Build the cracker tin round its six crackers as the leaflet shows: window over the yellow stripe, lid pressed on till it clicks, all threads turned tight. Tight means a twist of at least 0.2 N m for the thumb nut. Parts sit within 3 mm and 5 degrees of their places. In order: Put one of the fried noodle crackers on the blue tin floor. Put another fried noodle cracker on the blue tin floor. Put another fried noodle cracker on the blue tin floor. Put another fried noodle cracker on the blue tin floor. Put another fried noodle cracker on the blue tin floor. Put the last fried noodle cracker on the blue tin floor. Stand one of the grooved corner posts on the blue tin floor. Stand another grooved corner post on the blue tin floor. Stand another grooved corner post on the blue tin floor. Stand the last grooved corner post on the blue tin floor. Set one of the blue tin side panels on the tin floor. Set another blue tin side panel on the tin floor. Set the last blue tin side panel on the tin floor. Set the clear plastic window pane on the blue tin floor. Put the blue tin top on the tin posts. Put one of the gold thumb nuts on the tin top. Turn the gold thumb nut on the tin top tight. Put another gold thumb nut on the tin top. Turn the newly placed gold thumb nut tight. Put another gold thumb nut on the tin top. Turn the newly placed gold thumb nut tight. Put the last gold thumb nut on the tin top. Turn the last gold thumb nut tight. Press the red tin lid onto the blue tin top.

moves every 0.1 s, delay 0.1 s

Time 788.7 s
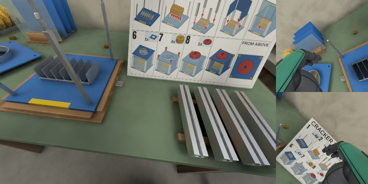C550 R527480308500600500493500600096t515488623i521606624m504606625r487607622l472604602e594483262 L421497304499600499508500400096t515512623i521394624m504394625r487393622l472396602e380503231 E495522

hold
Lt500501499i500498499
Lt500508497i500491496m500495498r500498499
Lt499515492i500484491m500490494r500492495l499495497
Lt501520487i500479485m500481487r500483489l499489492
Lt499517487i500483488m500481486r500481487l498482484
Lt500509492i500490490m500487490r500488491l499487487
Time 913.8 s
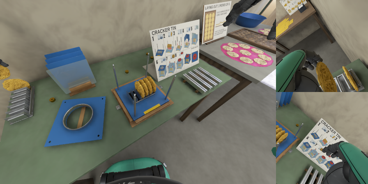C552 R584525335499600500442500582096t515488623i521606624m504606625r487607622l472604602e624532259 L350562335494600508588501548088t515507625i521401625m504407625r488408622l472408608e384512258 E493542

L567487499500519500500
L570496498499520500500
L570497499500520499500
L571498499500520499500e503494502
L571498499499520499500e506490505
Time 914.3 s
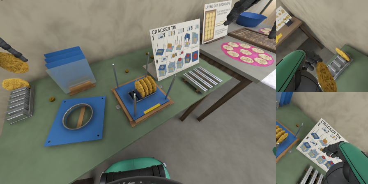C552 R584524335499600500442500582096t515488623i521606624m504606625r487607622l472604602e624532259 L387556334497599510599502514087t515507624i521401625m504409625r487410622l472408608e383508253 E493542

L572499499499520499500e509488509
L571498499499520499500
L571499499499521499500
L571498499499521499500
L572498499500520499500e521487521
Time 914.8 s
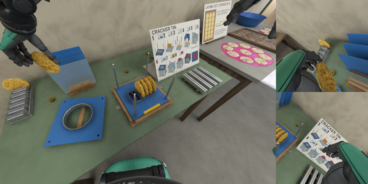C552 R584524335499600500442500582096t515488623i521606624m504606625r487607622l472604602e624532259 L418555334500600509598502482087t515507624i521401625m504409625r487410622l472408608e389504260 E493542

L572498499500520499500e526485523
L571498498500520499500
L571498498499520499500
L571498499500520499500
L570498499500520499500e536491523
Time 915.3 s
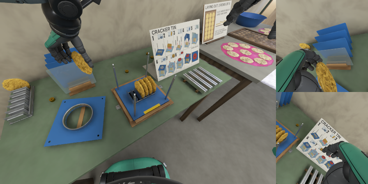C552 R584524335500600500442500582096t515488623i521606624m504606625r487607622l472604602e624532259 L457554333503600508585501447087t515507624i521401625m504409625r487410622l472408608e404498272 E493542

L570498499500521499500e538491521
L570498499500520499500t499489503i500511502l500501500e539494520
L569504499500520499500e540499520
L564514499500518499500e539504519
L548532500500514499500e531511517
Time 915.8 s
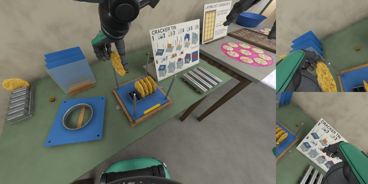C552 R584524335499600500442500582096t515488623i521606624m504606625r487607622l472604602e624532259 L492556332506600506562501422087t513507624i521401625m504409625r487410622l472409608e423496283 E493542

L529547500500509499500t502490502
L512546500
L503534500
L499518500
hold
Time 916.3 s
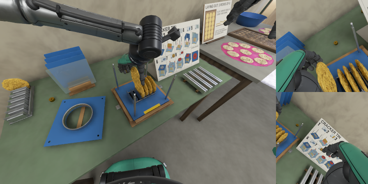C552 R584524335499600500442500582096t515488623i521606624m504606625r487607622l472604602e624532259 L500573331507600505556500417087t514507624i521401625m504409625r487410622l472409608e430504288 E493542

hold
hold
hold
L498506501494502497500
L496514502490504495500
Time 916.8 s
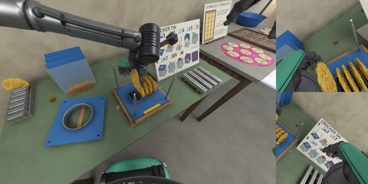C552 R584524335499600500442500582096t515488623i521606624m504606625r487607622l472604602e624532259 L499575331509600500554495416087t514508624i521402625m504409625r487410622l472409608e428504288 E493542

L496529502491504496500e491516503
L498541501e501519506
L500542499e506519507
L501534499e505514505
L500526499
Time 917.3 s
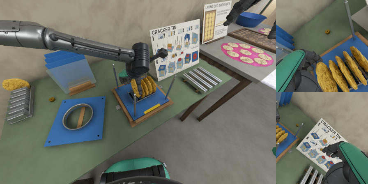C552 R584525335499600500442500582096t515488623i521606624m504606625r487607622l472604602e624532259 L499592331512599494552489415088t514508624i521402625m504409625r487410622l472409608e428513290 E493542

L500520500
L499513500
L499506500
hold
hold
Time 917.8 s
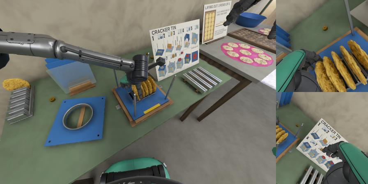C552 R584525335499600500442500582096t515488623i521606624m504606625r487607622l472604602e624532259 L499597331512599494552489415089t515510624i521402625m504409625r487410622l472409608e428516291 E493542

L500501500499498501500
L500500500498497502500
hold
L500501500499499502500
hold
hold
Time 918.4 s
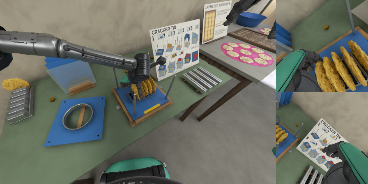C552 R584524335499600500442500582096t515488623i521606624m504606625r487607622l472604602e624532259 L499596331510599493555489417089t515510624i521402625m504409625r487410622l472409608e430516292 E493542

Lt501491502i499507501
Lt500497501i500502500
Lt500501500i500499500m500499500r500499500
L499500499t500501500i500499500m500498500r500498500l500498500
Lt500501500i500498500m500497500r500497500l500497499
Lt500501500i500498501m500497500r500497500l500497499
L500500500t500504498i500496500m500493500r500493500l500495498
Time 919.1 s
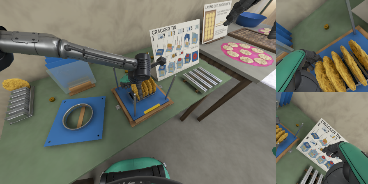C552 R584524335499600500442500582096t515488623i521606624m504606625r487607622l472604602e624532259 L499597331510599493555488417096t515513623i522398625m504406626r487407622l472406607e430516291 E493542

Lt500509495i500491497m500483498r500485498l500488494
Lt500510494i500491495m500483496r500483497l500486492
Lt500504497r500487497l500489493
Lt500498500i500493496m500496498l500494496
Lt502497502
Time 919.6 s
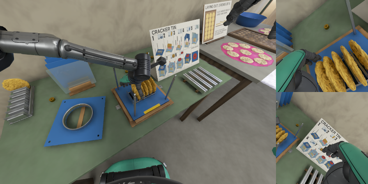C552 R584524335499600500442500582096t515488623i521606624m504606625r487607622l472604602e624532259 L499597331510599493555489417096t515521618i521392623m504388622r487389619l472393600e430516291 E493542

hold
hold
L500498500t499500500r501499500
L500491500
L501481501
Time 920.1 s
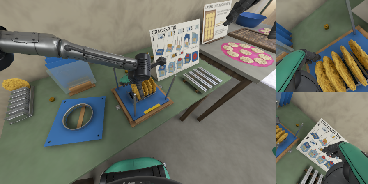C552 R584525335499600500442500582096t515488623i521606624m504606625r487607622l472604602e624532259 L499596331510599493555489417096t516518620i521390622m504388622r488387619l472390598e430515291 E493542

L501463501
L501448500e494474492
L500437500e494469489
L499433500500500500500e493471488
L491432500500498500500e489473486
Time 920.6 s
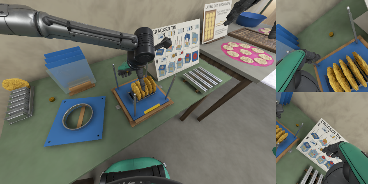C552 R584524335499600500442500582096t515488623i521606624m504606625r487607622l472604602e624532259 L499570332510599493555489417096t515518620i521390622m504388622r488387619l472390598e428504287 E493542

L479438500501494500500e484476484
L460457501501489500500e475484483
L443480502502484501500e464493481
L432497503502481501500e459500480
L429504502503480501500e460504479
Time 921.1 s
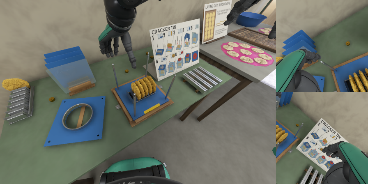C552 R584524335499600500442500582096t515488623i521606624m504606625r487607622l472604602e624532259 L481552333510599498568491428096t515518620i521390622m504388622r488387619l472390598e413497278 E493542

L429506502503480502500e461508478
L430507502502480502500e465508477
L431507502502480502500
L430507502502480502500
L430507502503480502500
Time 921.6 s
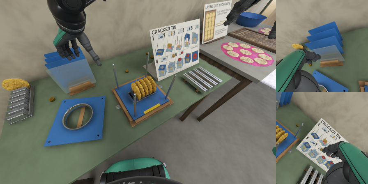C552 R584524335499600500442500582096t515488623i521606624m504606625r487607622l472604602e624532259 L446555334508600505589495455096t515518620i521390622m504388622r488387619l472390598e395501267 E493542

L430507502503480501500e476510476
L431507502503481501500
L431506502503480502500
L431506503502480502500
L431506503502480502500e489510487
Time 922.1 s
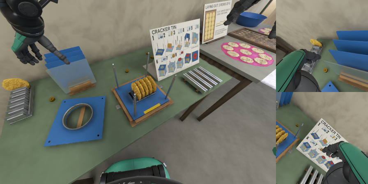C552 R584524335499600500442500582096t515488623i521606624m504606625r487607622l472604602e624532259 L411558336503599513599499487096t515518620i521390622m504388622r488387619l472390598e385508256 E493542

L431506503503480502500e491508488
L431506502503480502500e493506490
L431507502503480502500
L431506503503480501500
L431507503503480501500
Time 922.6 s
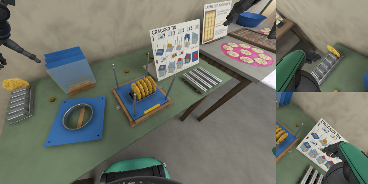C552 R584525335499600500442500582096t515488623i521606624m504606625r487607622l472604602e624532259 L376562338496599516598500522096t515518620i521390622m504388622r488387619l472390598e381512253 E493542

L432507503503481502500e504504510
L434514503503481502500
L440522504503483502500
L456538503503487502500
L474549502502492502500
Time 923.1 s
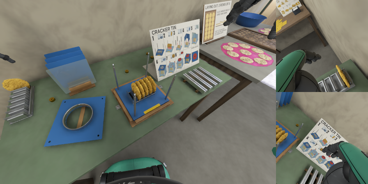C552 R584524335499600500442500582096t515488623i521606624m504606625r487607622l472604602e624532259 L341571340489598518585500553096t515518620i521390622m504388622r488387619l472390598e385517260 E493542

L489546501
L498534501e502511505
L501517501e501504502
Le501500501
hold
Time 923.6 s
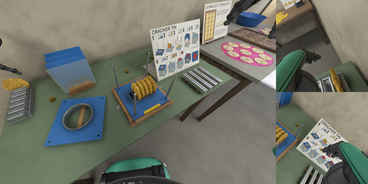C552 R584524335499600500442500582096t515488623i521606624m504606625r487607622l472604602e624532259 L338586340487597519583501555096t515518620i521390622m504388622r488387619l472390598e385522262 E493542

hold
hold
hold
L500511503
L499522505500499500500
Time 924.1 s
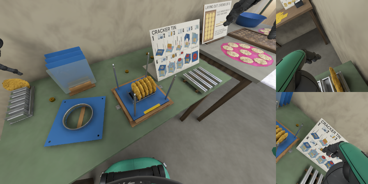C552 R584525335499600500442500582096t515488623i521606624m504606625r487607622l472604602e624532259 L338587340487597519583500555096t515518620i521390622m504388622r488387619l472390598e386523263 E493542

L497531507
L496532507
L496529506
L497523504
L499513502
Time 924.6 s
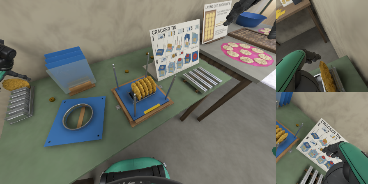C552 R584525335499600500442500582096t515488623i521606624m504606625r487607622l472604602e624532259 L337601343487597519583500556096t515518620i521390622m504388622r488387619l472390598e391532270 E493542

L500505501
hold
hold
hold
Lt500494503i500509503m500505503r500508503l500509506
Lt500489505i500515503m500511504r500513503l500513508
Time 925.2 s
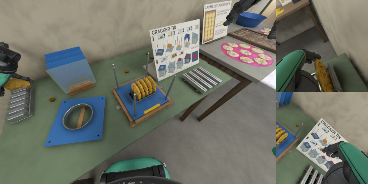C552 R584525335499600500442500582096t515488623i521606624m504606625r487607622l472604602e624532259 L337603343487597519583500556096t515518620i521393623m504389622r488388619l472392600e392533271 E493542

Lt500489504i500511502m500512503r500513502l500512507
Lt500501499i500497499m500511501r500506501l500503502
Lm500505500r500505500l500502501
Lm500504500
Lt500496502i500508502m500499500
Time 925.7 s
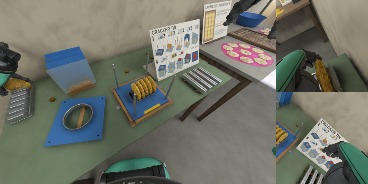C552 R584525335499600500442500582096t515488623i521606624m504606625r487607622l472604602e624532259 L337603343487597519583500556096t515515621i521394624m504402625r488402622l472403606e392533271 E493542

Lt500490503i499511502m500499500
Lt500497502i500498500m500502500
Lt500498500i500501501m500502500r500502500l500502501
Lt500496501i500504502m500503500
Lt500490502i499511503m500503500
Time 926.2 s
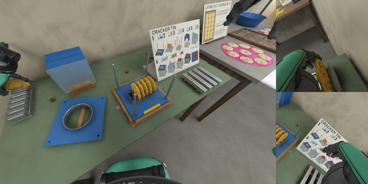C552 R584525335499600500442500582096t515488623i521606624m504606625r487607622l472604602e624532259 L337603344487597519583500556096t515516621i522394624m504404625r488404621l472404607e392533271 E493542

hold
Lt500490502i499511502m500503500r499502500l500501500
hold
hold
hold
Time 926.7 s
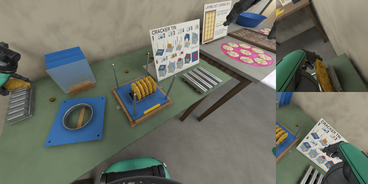C552 R584525335499600500442500582096t515488623i521606624m504606625r487607622l472604602e624532259 L337603343487597519583500556092t515511623i521400625m504408625r487407621l472406607e392533271 E493542

hold
L500498500
L500496500
L500491501
L500487500
L500487500
hold
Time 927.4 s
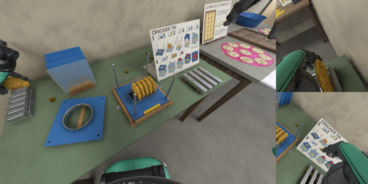C552 R584525335499600500442500582096t515488623i521606624m504606625r487607622l472604602e624532259 L337599344487597519583500556092t515511623i521400625m504408625r487407621l472406607e391531270 E493542

L500497500
L500499500
hold
L500497500
L500486500
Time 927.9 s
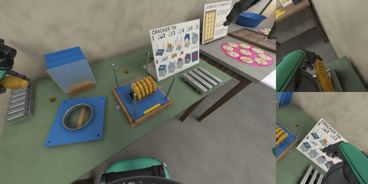C552 R584525335499600500442500582096t515488623i521606624m504606625r487607622l472604602e624532259 L337598344487597519583500556092t515511623i521400625m504408625r487407621l472406607e391530270 E493542

L501470500e496485496
L503452500e496474493
L507441499500502499500
L521440498499506498500
L536448496499511497500
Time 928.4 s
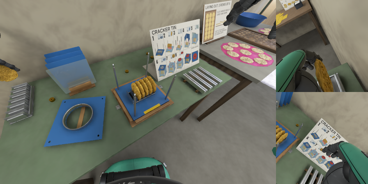C552 R584525335499600500442500582096t515488623i521606624m504606625r487607622l472604602e624532259 L340575343488597519585500553092t515511623i521400625m504408625r487407621l472406607e387519265 E493542

L550460495499515496500
L559471494499517495500
L564478495498518495500e493487481
L565480495498519494500
L566480495498519494500
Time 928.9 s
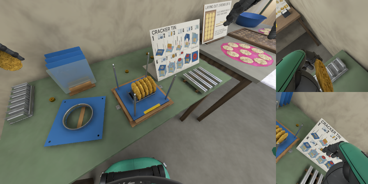C552 R584525335499600500442500582096t515488623i521606624m504606625r487607622l472604602e624532259 L369560341501598519596494527092t515511623i521400625m504408625r487407621l472406607e382511253 E493542

L566480494498519494500
L566479494498519494500e503490500
L565480495498519494500e505488502
L566480495498519494500e507487505
L566480495498519494500
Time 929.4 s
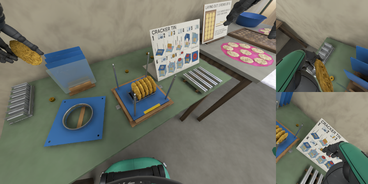C552 R584524335499600500442500582096t515488623i521606624m504606625r487607622l472604602e624532259 L405549337516598513599485493092t515511623i521400625m504408625r487407621l472406607e383507253 E493542

L566480495498519494500
L566480495498519494500
L567480495498519494500e515486514
L566480495498519494500e517485515
L567480495498519494500e520485517
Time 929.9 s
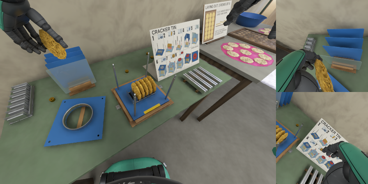C552 R584524335499600500442500582096t515488623i521606624m504606625r487607622l472604602e624532259 L435539334526596504591477466092t515511623i521400625m504408625r487407621l472406607e390500259 E493542

L566480496499519494500e522486518
L566480496499519494500t500493502i500508502e525486519
L566480495499519494500e527487519
L566480495498519494500e529489520
L566482495498519494500e531491520
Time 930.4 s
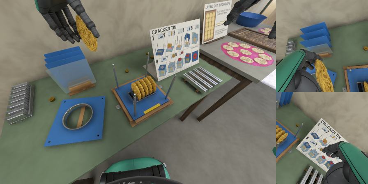C552 R584524335499600500442500582096t515488623i521606624m504606625r487607622l472604602e624532260 L472528331535593490571467437093t515512623i521400625m504408625r487407621l472406607e403493268 E493542

L565492496498519494500e531494520
L561508496499517494500
L544532497500512495500
L524554498500507497500
L508567500e494523510
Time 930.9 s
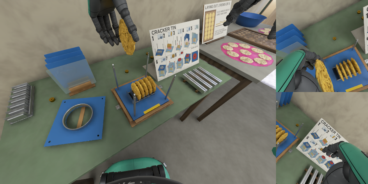C552 R584525335499600500442500582096t515488623i521606624m504606625r487607622l472604602e624532259 L493538329537591480553462424093t515512623i521400625m504408625r487407621l472406607e413496278 E493542

L501569500e493522508
L499567500e495522508
L499562499
L500550499
L500534500
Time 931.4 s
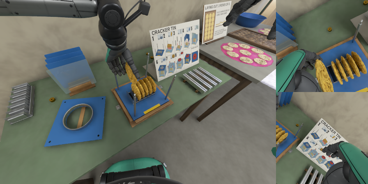C552 R584525335499600500442500582096t515488623i521606624m504606625r487607622l472604602e624532259 L494570328538590480552461424093t515512623i521400625m504408625r487407621l472406607e411507282 E493542

L500517500
L499506500500500500500
hold
Lt502493502i499509502
hold
L500505500500500501500
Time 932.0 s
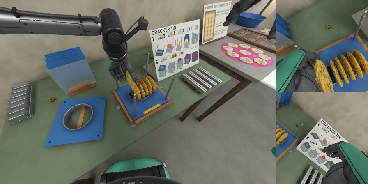C552 R584525335499600500442500582096t515488623i521606624m504606625r487607622l472604602e624532259 L494575328538590480552461424093t516512623i521400626m504408625r487407621l472406607e411509283 E493542

L500516500501500502500
L500528500501500503500e505507505
L500536499t499492502i500508501e505511506
L500535500e505512506
L500529499
